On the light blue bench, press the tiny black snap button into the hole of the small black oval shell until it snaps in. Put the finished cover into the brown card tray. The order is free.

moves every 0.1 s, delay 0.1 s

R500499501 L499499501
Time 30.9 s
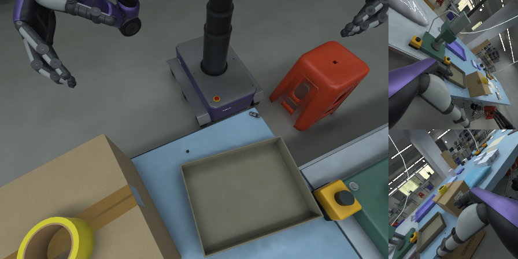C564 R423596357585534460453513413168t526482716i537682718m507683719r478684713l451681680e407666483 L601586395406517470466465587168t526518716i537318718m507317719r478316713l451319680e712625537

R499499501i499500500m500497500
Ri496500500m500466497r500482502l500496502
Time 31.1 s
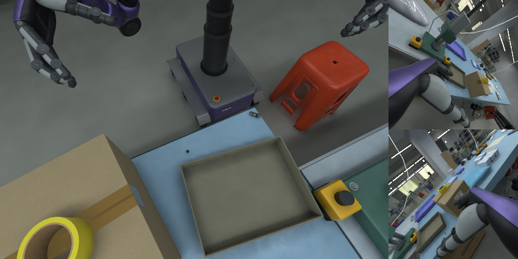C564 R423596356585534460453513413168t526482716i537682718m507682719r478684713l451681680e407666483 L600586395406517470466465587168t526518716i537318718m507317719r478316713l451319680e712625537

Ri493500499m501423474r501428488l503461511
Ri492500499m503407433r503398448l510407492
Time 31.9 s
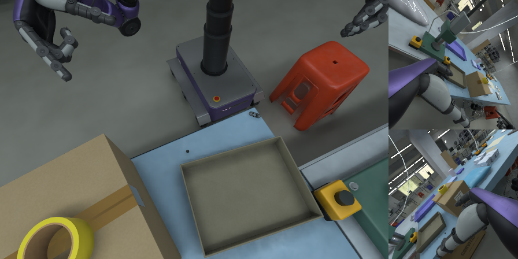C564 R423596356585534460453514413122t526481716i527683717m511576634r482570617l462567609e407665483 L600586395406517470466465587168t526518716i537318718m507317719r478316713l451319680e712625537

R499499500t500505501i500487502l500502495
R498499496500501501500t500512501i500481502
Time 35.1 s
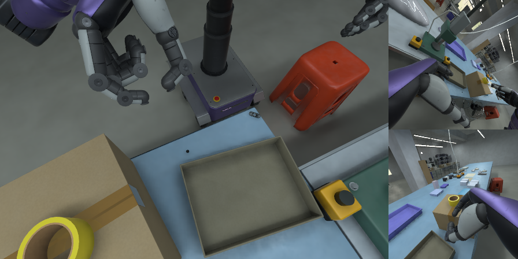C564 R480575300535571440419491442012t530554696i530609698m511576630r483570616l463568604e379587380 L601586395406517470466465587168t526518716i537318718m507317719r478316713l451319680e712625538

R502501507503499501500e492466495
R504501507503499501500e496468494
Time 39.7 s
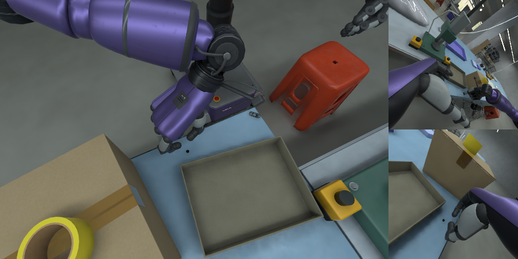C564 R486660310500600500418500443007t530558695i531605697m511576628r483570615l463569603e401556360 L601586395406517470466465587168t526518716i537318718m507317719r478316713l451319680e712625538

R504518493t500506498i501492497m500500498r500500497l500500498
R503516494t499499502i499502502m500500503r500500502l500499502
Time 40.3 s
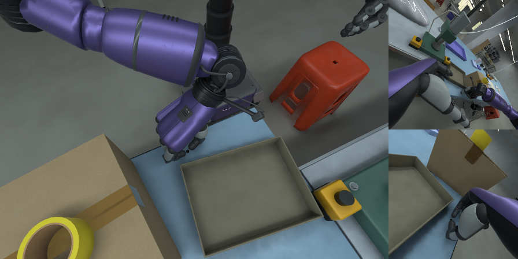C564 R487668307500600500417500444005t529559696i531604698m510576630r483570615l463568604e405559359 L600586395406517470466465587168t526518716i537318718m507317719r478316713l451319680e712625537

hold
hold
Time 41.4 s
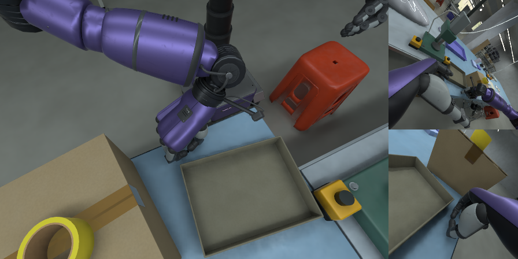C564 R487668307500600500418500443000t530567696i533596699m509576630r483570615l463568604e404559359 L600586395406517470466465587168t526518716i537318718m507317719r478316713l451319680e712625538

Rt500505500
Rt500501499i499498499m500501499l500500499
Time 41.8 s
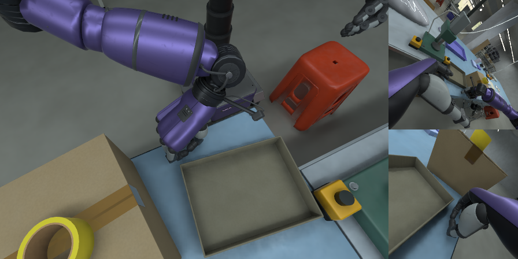C564 R488668307500600500418500443000t529569696i533593699m509576629r483570615l463568604e404559359 L600586395406517470466465587168t526518716i537318718m507317719r478316713l451319680e712625538

Rt500504498i500496498m501500494r500500495l501501496
R499499501m500500494r500500495l501501496
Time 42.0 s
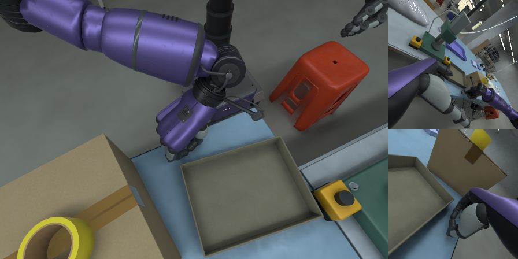C564 R488668307500600500418500443000t529569696i533593698m510575625r483570611l463569600e404559359 L600586395406517470466465587168t526518716i537318718m507317719r478316713l451319680e712625538

R499497501m501500494r500501495l501501496
R500494501m501500495r500501495l501501496
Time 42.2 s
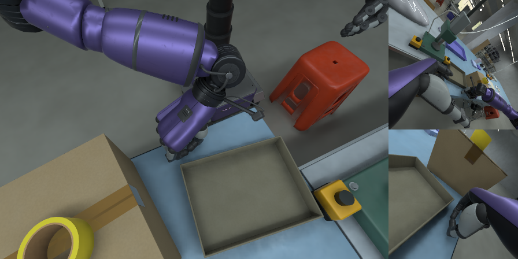C564 R487668307500600500418500443000t529569696i533593698m511576621r483571608l463570598e404559359 L600586395406517470466465587168t526518716i537318718m507317719r478316713l451319680e712625538

R503488503m501500495r499501495l500501496
R507482505m500501496r499501496l500501496
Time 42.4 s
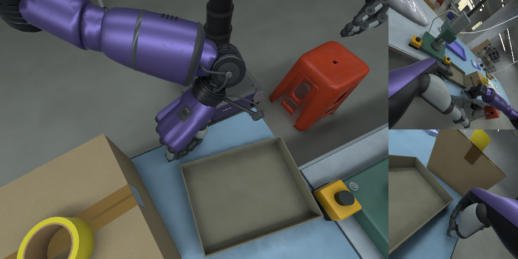C564 R488666307500600500418500443000t529569696i533593698m512576617r483571605l463571595e404558359 L600586395406517470466465587168t526518716i537318718m507317719r478316713l451319680e712625538

R514480509500498500500
R521482514501496500500m500502498r500502498
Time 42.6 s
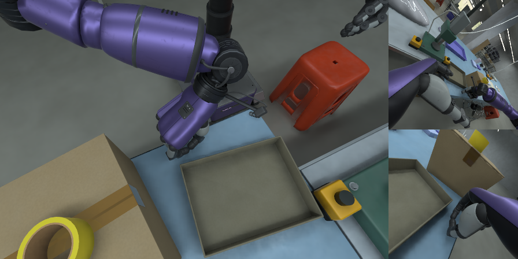C564 R490662308500600499418500443000t529569696i532593698m512577615r483571602l462572593e405557358 L600586395406517470466465587168t526518716i537318718m507317719r478316713l451319680e712625538

R530488520501494501500e529498490
R536493523500491501500r500502498e534499489
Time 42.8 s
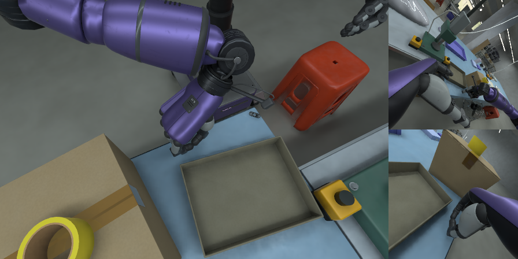C564 R495659311501600500420500440000t529569696i532593698m512578614r483572602l462572592e409556357 L600586395406517470466465587168t526518716i537318718m507317719r478316713l451319680e712625538

R539497524500489501500e535503490
R539499525500489500500e535504491
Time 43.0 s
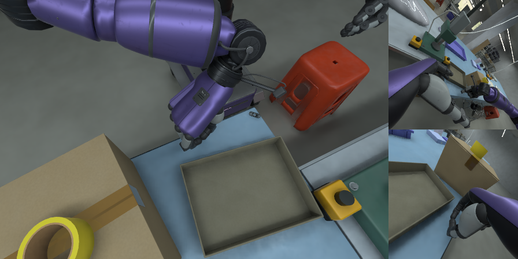C564 R503658316500600499425499434000t529569696i532593698m512578613r483573601l462572592e415556355 L601586395406517470466465587168t526518716i537318718m507317719r478316713l451319680e712625538

R540499526501489499500e535504492
R540500527501488499500e535504493
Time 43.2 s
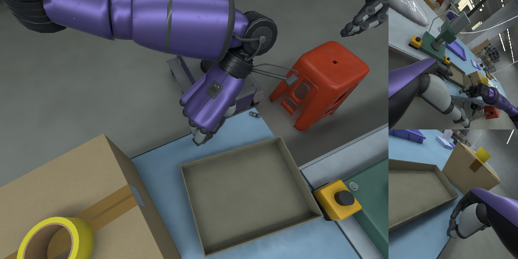C564 R510658320499600499429499430000t529569696i532593698m512578613r483574601l462572592e418556354 L600586395406517470466465587168t526518716i537318718m507317719r478316713l451319680e712625538

R540499526501488499500e535504494
R540499526501489499500e535505495
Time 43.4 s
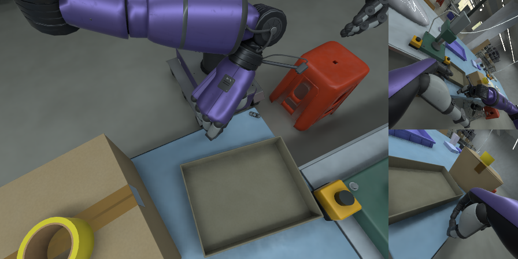C564 R521658326499600499437499422000t529569696i532593698m512578613r483574601l462572592e429556351 L601586395406517470466465587168t526518716i537318718m507317719r478316713l451319680e712626537

R540499526501489499500e534504496
R540500526500488499500e533504497
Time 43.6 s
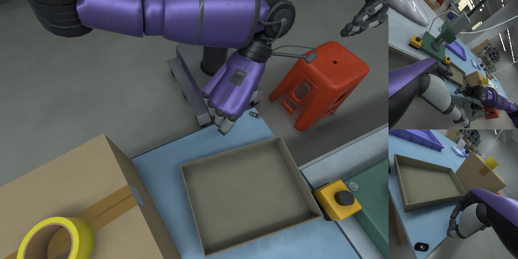C564 R530658331499600500444499417000t529569696i532593698m512578613r483574601l462572592e436556350 L600586395406517470466465587168t526518716i537318718m507317719r478316713l451319680e712625537

R539500525500488499500e532505498
R537501524501489499500e531506499
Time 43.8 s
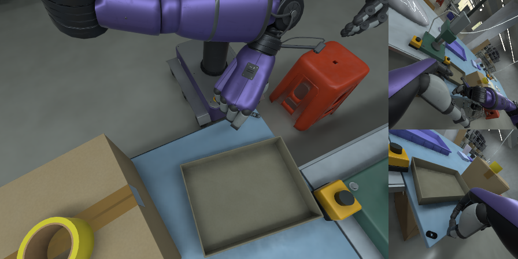C564 R539658336499600499452499413000t529569696i532593698m512578613r483574601l462572592e444556349 L600586395406517470466465587168t526518716i537318718m507317719r478316713l451319680e712625537

R530502520501492498500e524506500
R522503515500494498500
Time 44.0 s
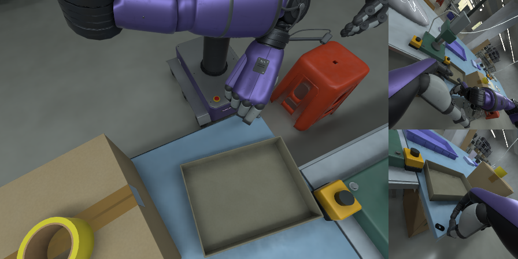C564 R547658341498600500458499409000t529569696i532593698m512578613r483574601l462572592e450557349 L601586395406517470466464587168t526518716i537318718m507317719r478316713l451319680e712625537

R512503509500496498500
R504503504
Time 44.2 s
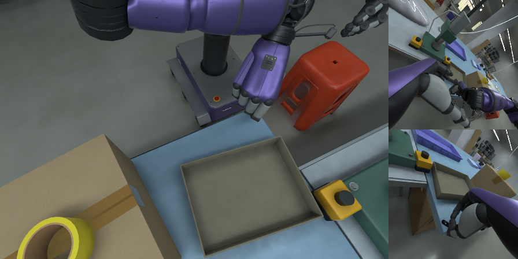C564 R551659343499600499461499408000t529569696i532593698m512578613r483574601l462572592e452557349 L601586395406517470466465587168t526518716i537318718m507317719r478316713l451319680e712625537

R500501501
hold
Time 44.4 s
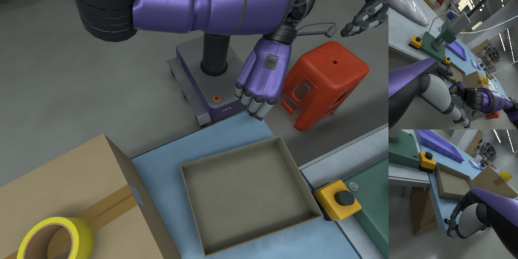C564 R552660344499600499463499407000t529569696i532593698m512578613r483574601l462572592e453558349 L601586395406517470466465587168t526518716i537318718m507317719r478316713l451319680e712625537

hold
hold
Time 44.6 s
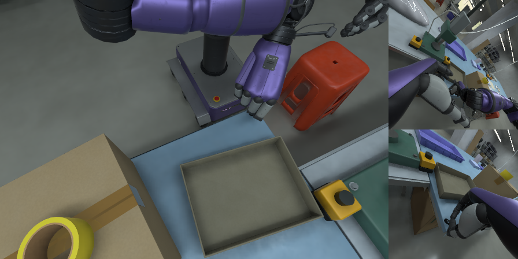C564 R552660344500600499463499407000t529569696i532593698m512578613r483574601l462572592e452558349 L600586395406517470466465587168t526518716i537318718m507317719r478316713l451319680e712625537

hold
hold
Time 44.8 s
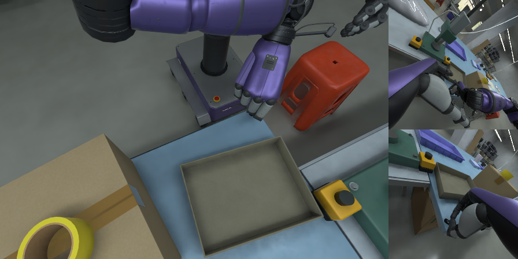C564 R552660344500600500462500407000t529569696i532593698m512578613r483574601l462572592e452558349 L600586395406517470466465587168t526518716i537318718m507317719r478316713l451319680e712625537

hold
R499500501
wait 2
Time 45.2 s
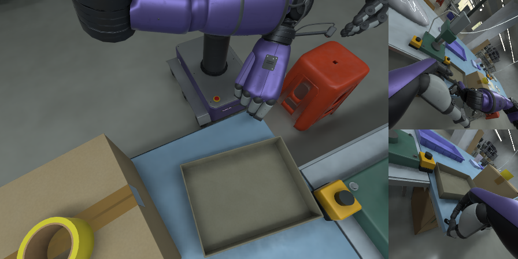C564 R552660344500600500462500407000t529569696i532593698m512578613r483574601l462572592e452558349 L601586395406517470466465587168t526518716i537318718m507317719r478316713l451319680e712625537

hold
R499502501
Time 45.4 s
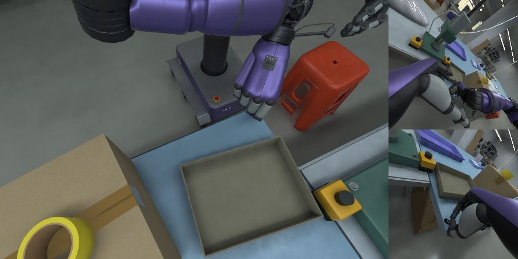C564 R552660344500600500462500407000t529569696i532593698m512578613r483574601l462572592e451558349 L600586395406517470466465587168t526518716i537318718m507317719r478316713l451319680e712625537

R498506500
R497509499
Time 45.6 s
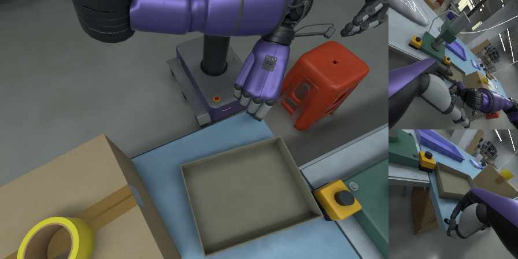C564 R552661344500600500462500407000t529569696i532593698m512578613r483574601l462572592e451559349 L601586395406517470466465587168t526518716i537318718m507317719r478316713l451319680e712625537

R498510500
R498509501
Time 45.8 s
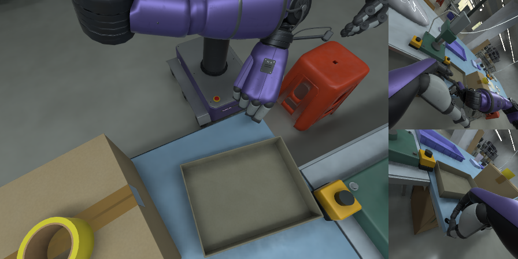C564 R551664343500600500463500407000t529569696i532593698m512578613r483574601l462572592e451560349 L600586395406517470466465587168t526518716i537318718m507317719r478316713l451319680e712625537

R499508501500500500500
R500505501
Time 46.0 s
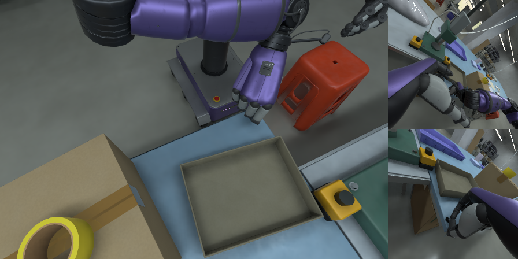C564 R551666343500600500463500407000t529569696i532593698m512578613r483574601l462572592e451562349 L600586395406517470466465587168t526518716i537318718m507317719r478316713l451319680e712625537

R500503501
R499502501e503500500
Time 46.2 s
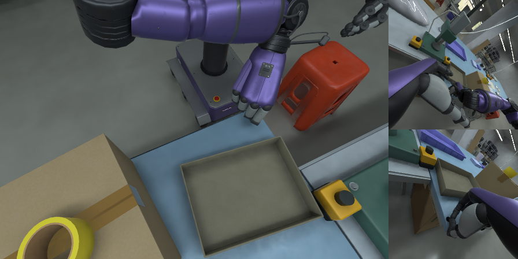C564 R551667343500600500463500407000t529569696i532593698m512578613r483574601l462572592e451562350 L601586395406517470466465587168t526518716i537318718m507317719r478316713l451319680e712625537

R499502501e503500500
Re502502500
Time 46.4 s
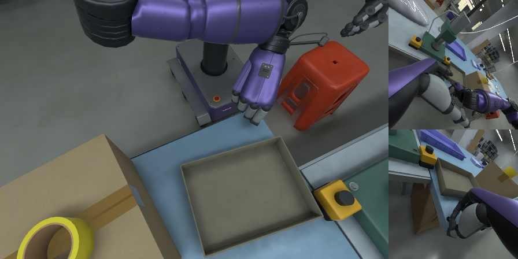C564 R551667343500600500463500407000t529569696i532593698m512578613r483574601l462572592e451561349 L600586395406517470466465587168t526518716i537318718m507317719r478316713l451319680e712625537

hold
R500500501
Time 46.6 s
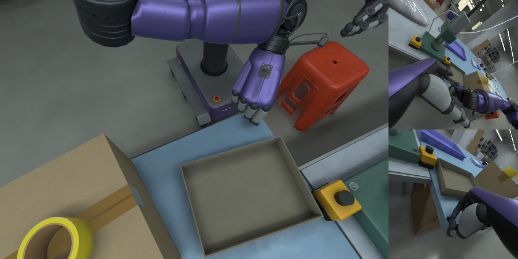C564 R551667343500600500463500407000t529569696i532593698m512578613r483574601l462572592e451561349 L600586395406517470466465587168t526518716i537318718m507317719r478316713l451319680e712625537

hold
Rl500501500
Rt501502499i500498499m499499503r500499503l501499503
R500499502t500499500i499502500m499497507l500499505
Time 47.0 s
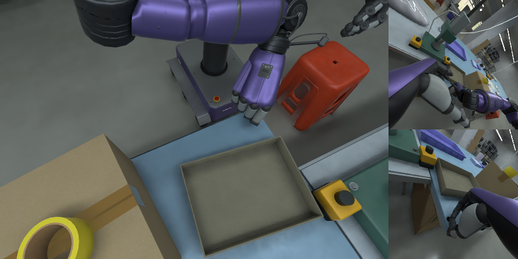C564 R551667343500600500463500407000t529569696i532593698m512578613r483574600l462572591e451561349 L600586395406517470466465587168t526518716i537318718m507317719r478316713l451319680e712625537

R500499503t501498500i499505500m499498514r499499509l502495508
R500498503t500497500i499505500r500499506l501498509
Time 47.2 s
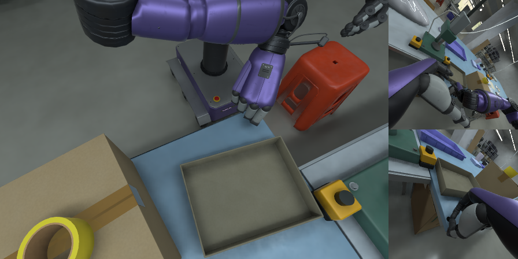C564 R551667343500600500463500407000t529569696i532594698m511576618r483573604l462571595e452562349 L600586395406517470466465587168t526518716i537318718m507317719r478316713l451319680e712625537

R500497502i499504500m500501508l501499507
R500495501t500496500i499504500m500501504r500500504l500500503
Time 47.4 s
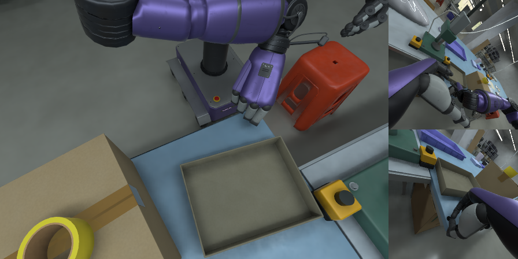C564 R551667344500600500463500407000t529567696i531599698m511575627r483572609l463568601e452561349 L600586395406517470466465587168t526518716i537318718m507317719r478316713l451319680e712625537

R500495502t500491500i499508500m500501503l500500502
R500495503t500492500m499501502r500500504
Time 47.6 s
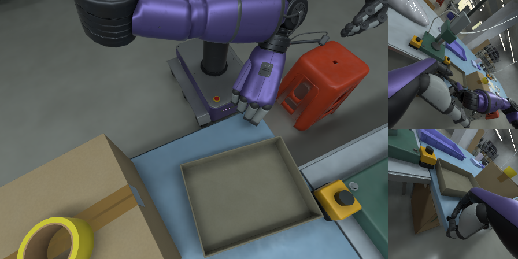C564 R552666344500600500463500407000t529565696i531601698m511576629r483572611l462568603e452561349 L600586395406517470466465587168t526518716i537318718m507317719r478316713l451319680e712625537

R500496504i500504500r500499503
R501496505
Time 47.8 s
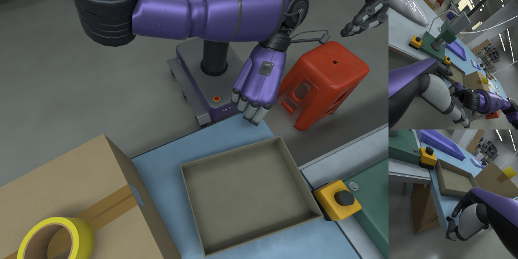C564 R552666344500600500463500407006t529559696i531606698m511576630r483572613l462568604e452561349 L600586395406517470466465587168t526518716i537318718m507317719r478316713l451319680e712625537

R501498505r500499502
R501499504
